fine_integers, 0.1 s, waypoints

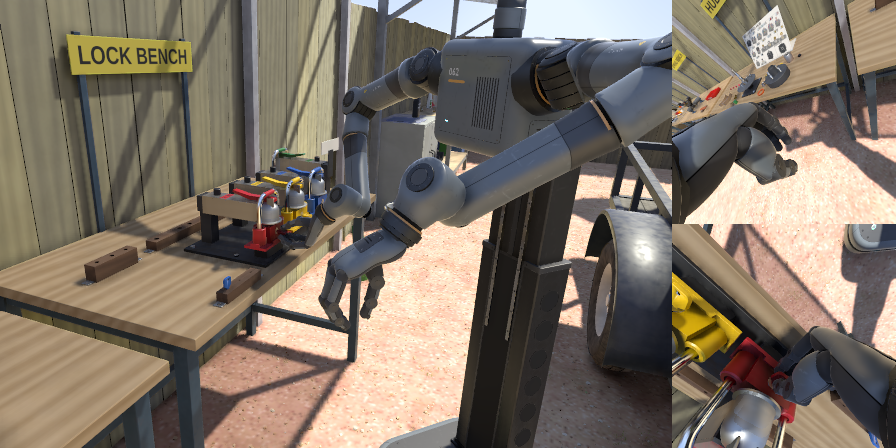R 423 -399 942, 74 -66 -12, -10 6 -99, 7, tips 17 34 123, 24 57 127, 6 58 125, -13 51 121. L 558 298 1071, 0 0 -100, -99 17 0, 24, tips 17 -27 124, 25 -67 125, 6 -67 125, -14 -67 121. Base. Camera 867 882 1437, -41 -85 -33, -91 42 3
42312,-39910,94175,-8520,18323,-16401,732,1714,3368,12274,2433,5704,12672,560,5795,12482,-1296,5135,12084,55768,29818,107087,20213,-24015,-60,2413,1703,-2651,12381,2537,-6742,12491,560,-6685,12471,-1440,-6718,12056,0,0,0

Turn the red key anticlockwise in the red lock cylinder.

41560,-39178,94226,-8525,18323,-16398,3619,1649,2079,12373,2562,7266,12435,560,7259,12445,-1396,6735,12084,55729,29883,107130,20223,-24017,-8,2446,1788,-2591,12333,2584,-6796,12515,560,-6691,12469,-1474,-6719,12053,23,-1,4
